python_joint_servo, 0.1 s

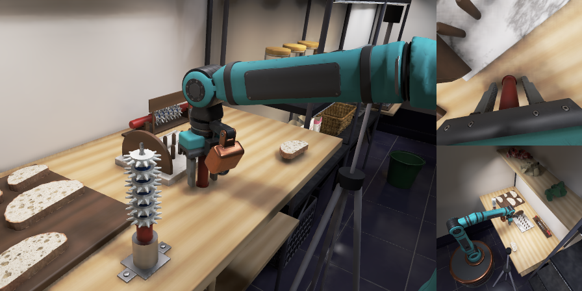R joints 9 -6 111 0 76 -157, 577 -84 19, 0 0 -100, -53 -85 0, 52. Base. Camera 287 556 430, 34 -84 -42, -92 -40 6
arm.servo_j([0.161, -0.113, 1.934, 0.000, 1.318, -2.743])
arm.gripper.move(0.052)
base.move(0.000, 0.000, 0.000)

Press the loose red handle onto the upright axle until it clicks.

arm.servo_j([0.160, -0.113, 1.932, 0.000, 1.321, -2.743])
arm.gripper.move(0.012)
